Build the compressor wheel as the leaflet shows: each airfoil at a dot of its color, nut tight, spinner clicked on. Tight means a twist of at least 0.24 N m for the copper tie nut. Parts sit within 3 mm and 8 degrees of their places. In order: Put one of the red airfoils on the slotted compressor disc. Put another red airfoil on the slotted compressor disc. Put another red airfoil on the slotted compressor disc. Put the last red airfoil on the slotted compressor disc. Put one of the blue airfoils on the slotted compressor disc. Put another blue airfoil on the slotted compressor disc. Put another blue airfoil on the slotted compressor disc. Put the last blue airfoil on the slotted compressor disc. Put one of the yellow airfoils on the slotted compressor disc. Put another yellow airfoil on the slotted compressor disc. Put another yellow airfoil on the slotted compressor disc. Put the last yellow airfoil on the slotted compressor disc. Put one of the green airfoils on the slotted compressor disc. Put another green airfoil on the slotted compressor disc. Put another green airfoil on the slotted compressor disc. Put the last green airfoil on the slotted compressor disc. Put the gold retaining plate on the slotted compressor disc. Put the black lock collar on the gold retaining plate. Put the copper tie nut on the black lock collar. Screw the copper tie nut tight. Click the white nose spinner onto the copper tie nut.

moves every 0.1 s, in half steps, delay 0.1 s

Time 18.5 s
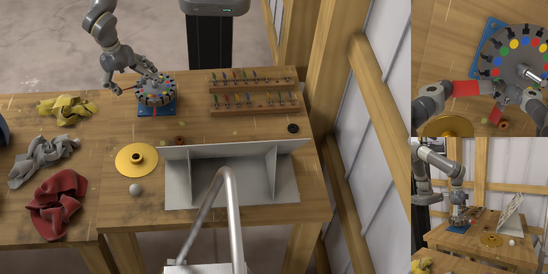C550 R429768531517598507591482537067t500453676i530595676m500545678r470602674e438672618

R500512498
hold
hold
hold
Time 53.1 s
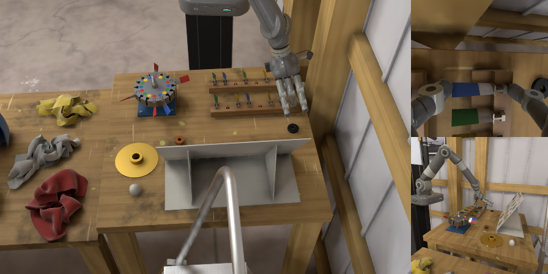C550 R574790537526594477501476403071t500452676i530624658m500547678r470624658e504657602

Rt500511498i500493506m500480496r500493506
Rt500512498i500492506m500479496r500492506
Ri500492506r500492506
Ri500492506r500492506
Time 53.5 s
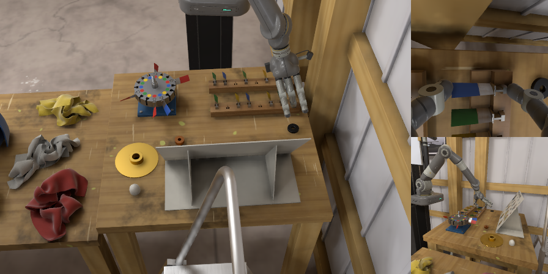C550 R574790537526594477501476403070t500453675i530614665m500547678r470614665e504657602

Ri500492505r500492505
R500496498504500502500i500492505r500492505
R500492496508500505500i500492505r500492505
R500492498506500504500i500492505r500492504
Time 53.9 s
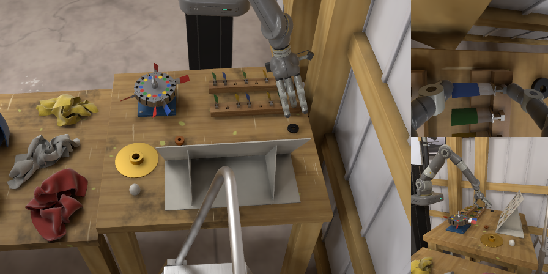C550 R574790537524595480502479402070t500453675i530605671m500547678r470605672e503658601

hold
R500496500
R500498500t500512499m500482497r500496502
R500494500r500496502
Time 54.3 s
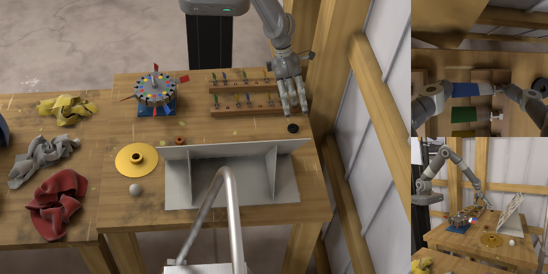C550 R574789537523595481502480402068t500453676i530599675m500544678r470597675e503658601

R500490500
R500482500
R498474500
R494456500500502500500
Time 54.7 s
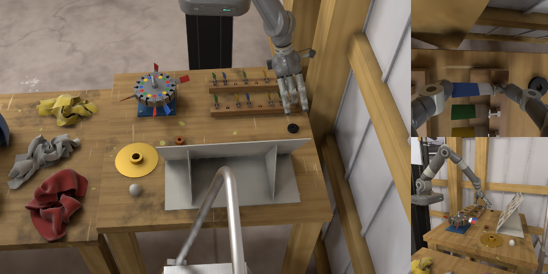C550 R574785536523595481502480402067t500453676i530599675m500544678r470595676e503656603

R484442501500506500500
R460436503500518500500
R431440506502532500500
R409444506502542500500
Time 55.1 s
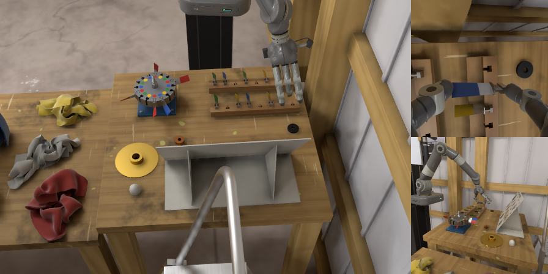C550 R565772537520595478488480403067t500453676i530599675m500544678r470595676e499648614

R397454505500548500500e482460573
R391472507500550500500e487470563
R385490506502552500500e494476554
R385498506502554502500e498482544
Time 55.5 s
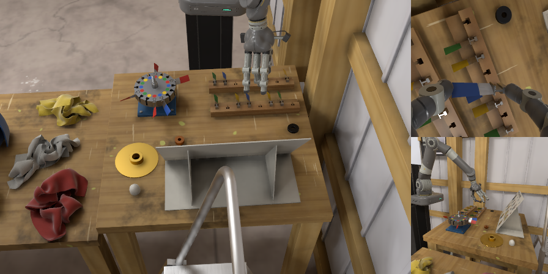C550 R537765539510595471448480417067t500453676i530599675m500544678r470595676e496641629

R385500506500554502500
R383500506500554502500
R383500506500554502500
R383500504502554502500
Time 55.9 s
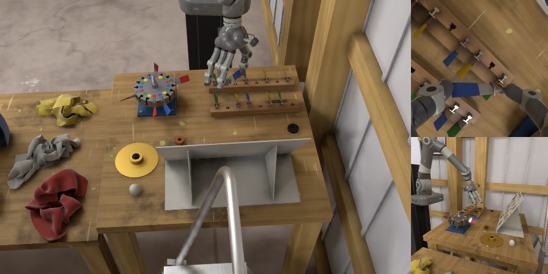C550 R515765540499595470421480441067t500453676i530599675m500544678r470595676e496638637

R385500504502554502500
R385502504500554502500
R389506507500552502500
R399508506500546502500
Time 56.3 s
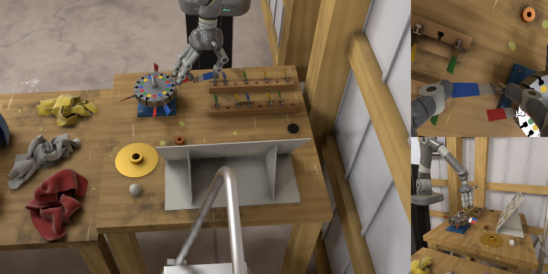C550 R489766542487595473404481478067t500453676i530599675m500544678r470595676e494638637

R415510503500540502500
R446520501500526502500
R476526500500512502500
R494518500
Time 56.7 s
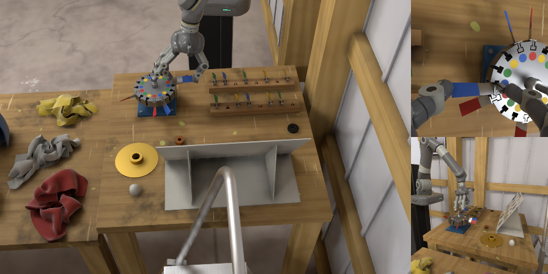C550 R476770542481595477402480499067t500453676i530599675m500544678r470595676e492639634

hold
hold
hold
R500510500502498502500
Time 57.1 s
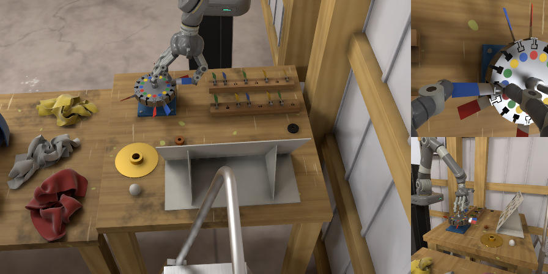C550 R476770542481595477402480498067t500453676i530599675m500544678r470595676e492640633

R500518502504498502500
R500522502
R500520500
R500512500
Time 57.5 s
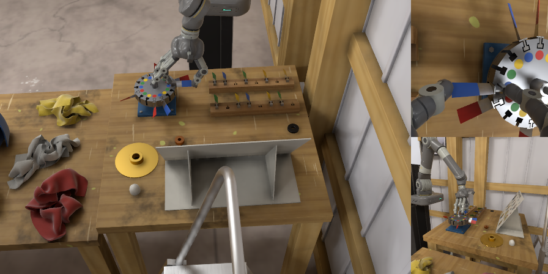C550 R476775543480596478402479497067t500453676i530599675m500544678r470595676e492641630

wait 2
Rt500509499m500486498
Rt500503500m500495500
Rt500499500m500501500
Rt500498500m500502500
Rt500497500m500503500
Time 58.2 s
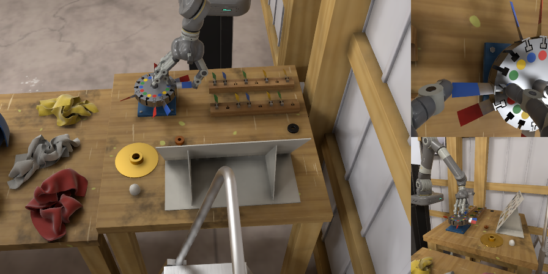C550 R476775542480595478402479497071t500452676i530599675m500546678r470595676e492641629

Rt500496500m500503500
Rm500503500
Ri500512492r500514492
Ri500519488r500519489
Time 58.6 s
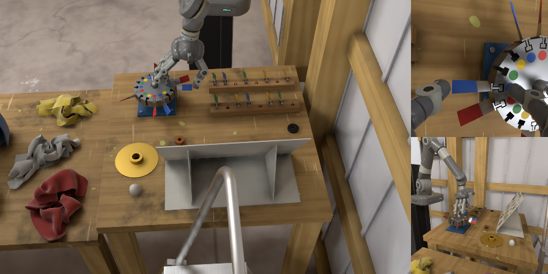C550 R476775542480595478402479497077t500448676i530601674m500549678r470597675e492641629

Ri500519487m500501500r500523485
Ri500514489r500517488
Ri500506495r500511492
Ri500503497r500507495
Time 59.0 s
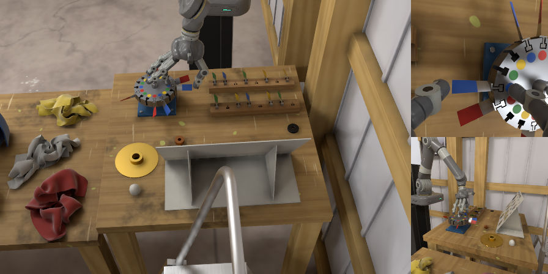C550 R476775542480595478402479497078t500448676i530618663m500550678r470621660e492641629

R502496500t500497500i500503497m500503500
R508480501502498500500i500505495r500501499
R518462500502490500500r500501499
R545462496504468500500
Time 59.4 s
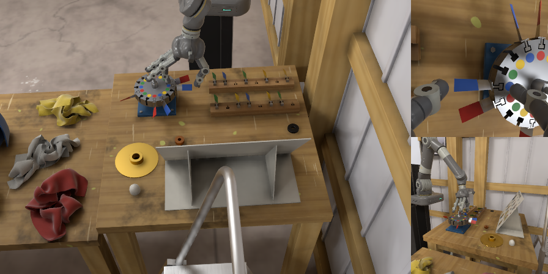C550 R479770542481596478403479491082t500446676i530624657m500552678r470623659e492640632

R573474492508446503500r500502498
R595484488510428505500e498500502
R609490487510418505500
R611496487509416507500r500503497
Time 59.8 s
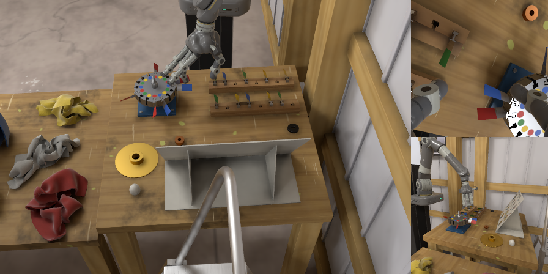C550 R501766540490597476424477439083t500446676i530625657m500552678r470622659e493639634

R615504488509414509500
R614518485507416509500
R605536487503420508500
R593556490501430508500
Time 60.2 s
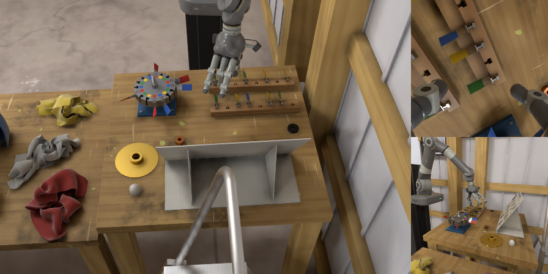C550 R523770537497597477471477407083t500445676i530625657m500552678r470623659e494643625

R579566493500442506500
R551562494500462504500
R522550498500482502500
R506528500498494500500
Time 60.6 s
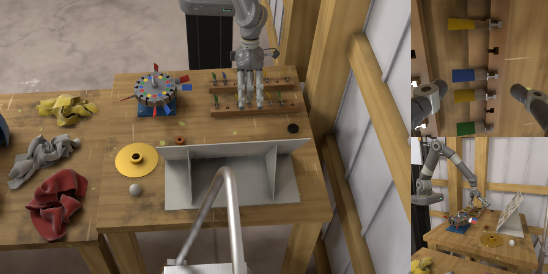C550 R535783536500597478502478403083t500445676i530625657m500552678r470623659e497649613

hold
R500500500
hold
hold
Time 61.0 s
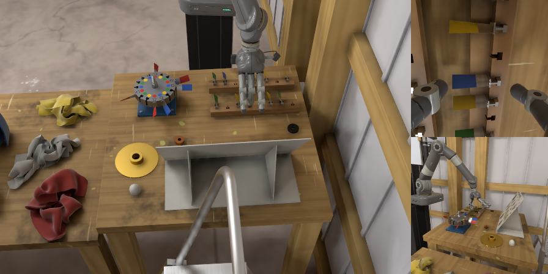C550 R535785535500597477502477403083t500445676i530625657m500552678r470623659e497650613

hold
R500520500
R500536500502502498500t500504500m500496500r500502498
R498530498t500505500m500495500
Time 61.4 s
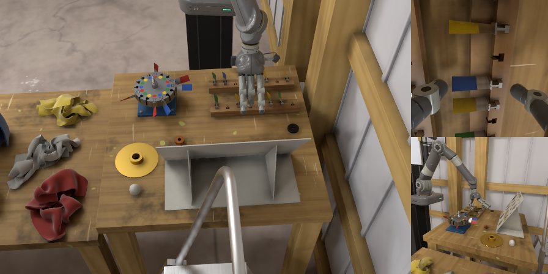C550 R535789536500597477502477403082t500446676i530625657m500552678r470622659e497651610

R498510498m500495500
R500502502t500505500m500495500
Rt500505500m500495500
Rt500505500m500499500
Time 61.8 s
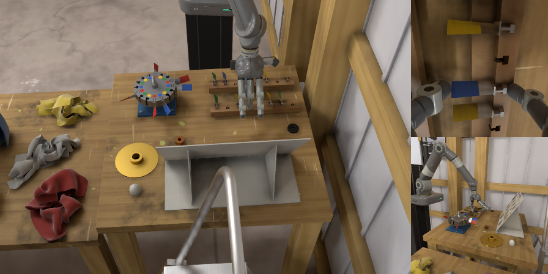C550 R535790535501597478501478403073t500451676i530625657m500547678r470622660e498652609

Rt500501500
Rt500504499i500498502m500492499r500502498
Rt500508499i500495505m500484498r500498502
Rt500512498i500493506m500479496r500494505
Ri500492506m500480497r500492506
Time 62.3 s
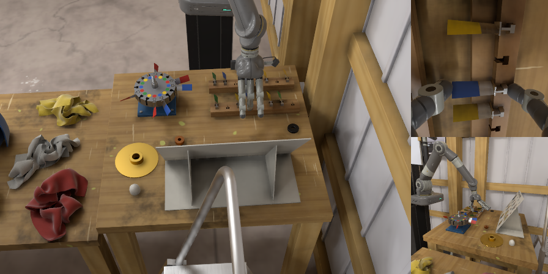C550 R535790535501597477501477403071t500453676i530622659m500547678r470620661e498652609

Ri500492506m500479496r500491506
Ri500492506r500493505
Rt500511499i500492505r500492505
R500496500504500502500i500492505r500492505
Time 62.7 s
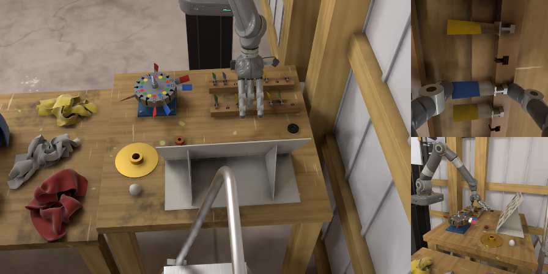C550 R535790535501597478502478403070t500453675i530612667m500547678r470610668e498652609

R500494498508500505500i500492505
R500494498506500504500t500511499i500492505r500494503
R500494500i500492505r500495502e494502498
hold
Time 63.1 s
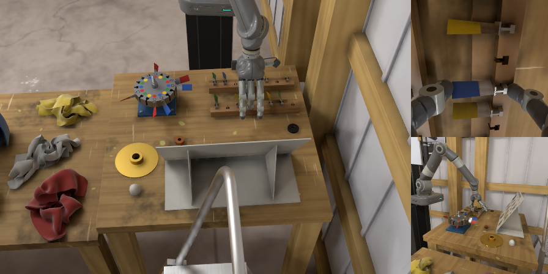C550 R535790535498598482503482402070t500453676i530603673m500547678r470602673e497653607

R500494500i500496502r500495502
R500490500r500495502
R500486500
R498480500t500512498i500498500m500483497
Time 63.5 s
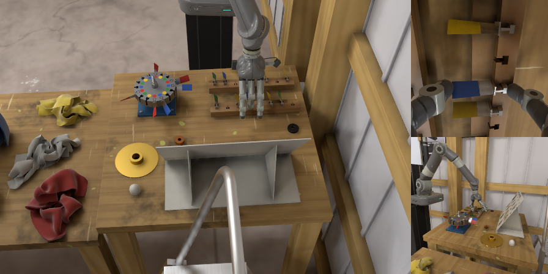C550 R535788535498598482502482402068t500453676i530597676m500545678r470596676e496653608

R498474500
R494452501500498500500i500498501
R486430503500496500500
R464414501500486500500
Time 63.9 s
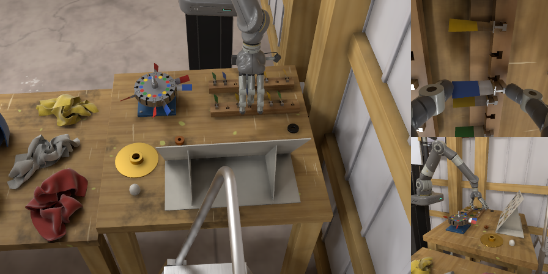C550 R534777535498598481504481402068t500454676i530595676m500545678r470595676e495648615

R442408501502476500500
R424408502502468500500
R411416503502464500500
R399440504502460500500
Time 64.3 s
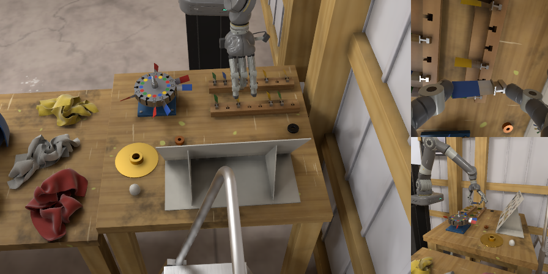C550 R521760536502598481523481404067t500454676i530595677m500545678r470595676e488641630

R389462503502456498500
R379482504502452498500
R375494506500450500500e443506513
R375500504500450500500
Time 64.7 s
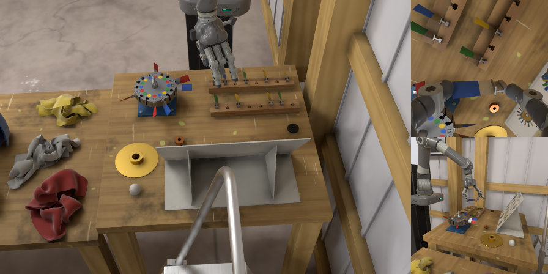C550 R496752537509598483554481418068t500454676i530595677m500545678r470595676e478640637

R375500504502450500500
R375500504502448502500
R375502504500448502500
R375504504500450500500
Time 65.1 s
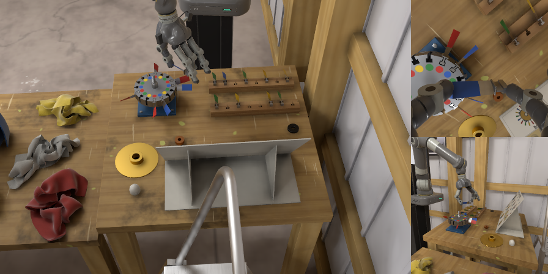C550 R469752538514598488582481446068t500454676i530595677m500545678r470595676e463645637

R377508504500450500500
R383522504500452502500e425548488
R393540505502456502500
R405554502502460502500
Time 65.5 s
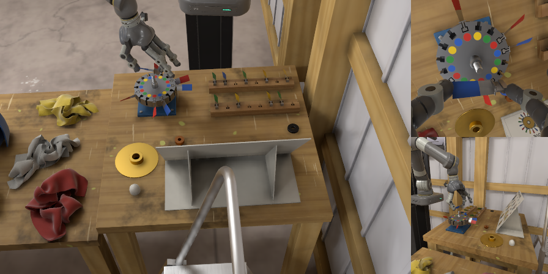C550 R442756540518598494596481480068t500454676i530595677m500545678r470595676e446656634

R418562501500466502500
R448556502500478502500
R474546502500490502500
R494526500
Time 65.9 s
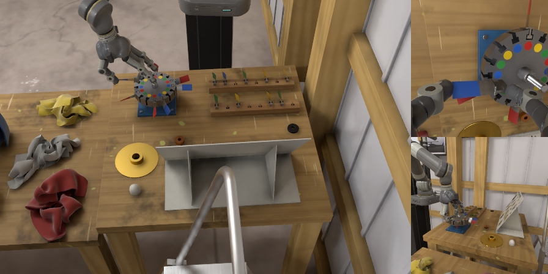C550 R427768540519598499598481502068t500454676i530595677m500545678r470595676e437665630

R500508500
hold
hold
R500508498496498496500
